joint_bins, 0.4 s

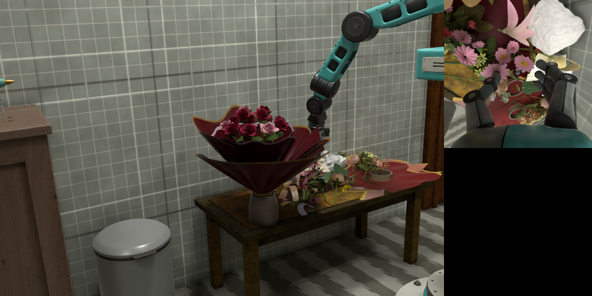R joints -26 99 58 13 10 42, 566 197 129, 29 -10 -95, 90 -32 31, 54, tips 0 -35 122, 19 34 123, 0 33 124, -19 33 123. Camera -714 1235 604, 86 -43 -25, -46 -89 -6

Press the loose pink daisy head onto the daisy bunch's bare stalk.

128 131 124 129 130 128 130 128 128 128 128 128 128 128 128 128 128 128 128
